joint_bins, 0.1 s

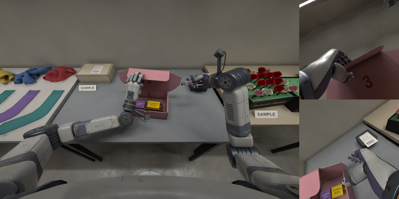R joints 26 27 -3 123 39 -93 90, 563 -201 200, 32 76 -56, 75 -57 -35, 71, tips 15 4 125, 21 90 126, 4 90 125, -12 90 122, -28 92 108. L joints 44 37 -79 111 -82 -64 116, 566 41 214, 95 -31 -5, -5 0 -100, 31, tips 15 -25 124, 21 -71 123, 3 -71 125, -13 -70 122, -28 -68 110. Torso joints 636. Base. Head 0 50. Camera 126 0 564, 65 0 -76, 0 -100 0

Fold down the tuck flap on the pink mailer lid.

128 128 128 128 128 128 128 190 128 128 128 128 128 128 128 128 128 128 128 128 128 128 128 127 127 128 126 129 129 129 79 128 128 128 128 132 130 129 129 128 128 128 128 128 127 127 128 128 128 128 128 128
